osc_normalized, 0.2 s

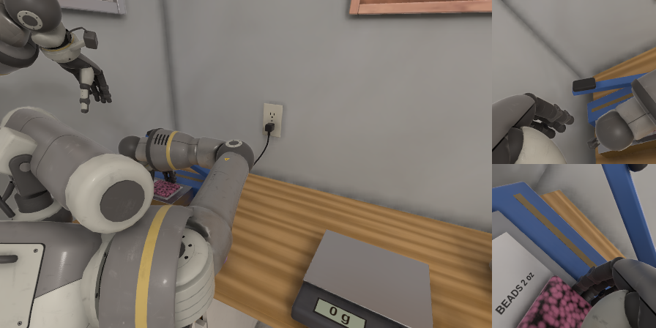R 768 -13 872, 0 -1 -100, 91 -42 1, 74, tips 13 -6 105, 17 80 105, 3 81 105, -11 81 102, -23 75 92. L 579 39 1196, 0 0 -100, -100 0 0, 81, tips 13 10 103, 18 -89 104, 3 -89 105, -11 -90 102, -24 -88 86. Camera -14 -283 1331, 90 -3 -43, -2 -100 2

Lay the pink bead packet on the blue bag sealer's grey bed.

[0.000, 0.000, 0.000, 0.000, 0.000, 0.000, -0.92, 0.003, -0.022, -0.006, 0.000, 0.010, 0.000, 0.000, 0.024, 0.000, 0.000, 0.015, 0.000, 0.000, 0.000, 0.000, 0.000, 0.000, 0.000, 0.000, 0.000, 0.000, -1.00, 0.000, 0.000, 0.000, 0.000, 0.000, 0.000, 0.000, 0.000, 0.000, 0.000, 0.000, 0.000, 0.000, 0.000, 0.000]
